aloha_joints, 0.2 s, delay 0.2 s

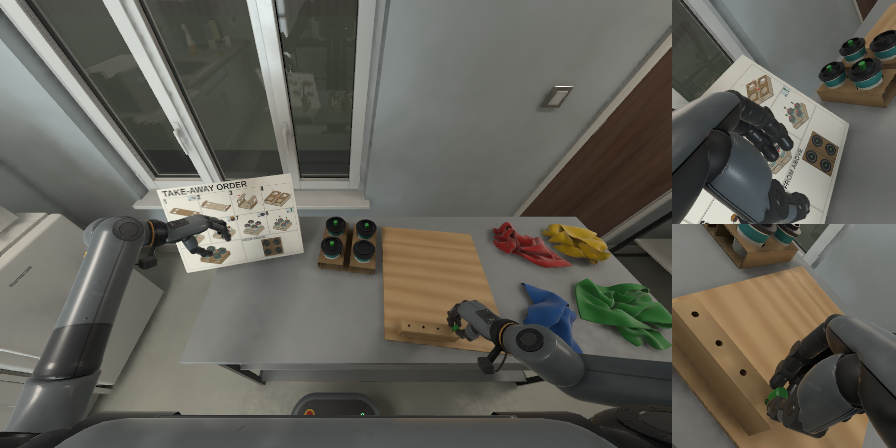R joints 24 105 -93 126 -48 -24 130, 318 -326 88, 0 0 -100, 98 20 0, 5, tips 17 36 123, 25 59 125, 6 55 124, -13 40 59. L joints -5 38 14 114 73 -72 -32, 508 341 204, 13 -21 -97, -77 60 -23, 44, tips 17 -17 124, 26 -77 124, 6 -77 124, -15 -77 121. Torso joints 812. Base. Head 0 49. Camera 129 -1 724, 66 0 -75, 0 -100 0
[-0.090, 0.656, 0.237, 1.992, 1.266, -1.252, -0.561, 0.46, 0.017, -0.017, 0.124, 0.026, -0.077, 0.124, 0.006, -0.077, 0.124, -0.015, -0.077, 0.121, 0.410, 1.840, -1.632, 2.207, -0.834, -0.422, 2.266, 0.05, 0.017, 0.036, 0.123, 0.025, 0.059, 0.125, 0.006, 0.055, 0.124, -0.013, 0.040, 0.059, 0.812, 0.000, 0.000, 0.000, 0.001, 0.849]

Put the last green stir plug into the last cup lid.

[-0.086, 0.656, 0.233, 1.990, 1.264, -1.251, -0.559, 0.46, 0.017, -0.017, 0.124, 0.027, -0.077, 0.124, 0.006, -0.077, 0.124, -0.015, -0.077, 0.121, 0.466, 1.978, -1.536, 2.412, -0.449, -0.389, 1.927, 0.00, 0.019, 0.048, 0.119, 0.024, 0.052, 0.123, 0.006, 0.050, 0.122, -0.013, 0.041, 0.057, 0.811, 0.000, 0.000, 0.000, -0.001, 0.850]
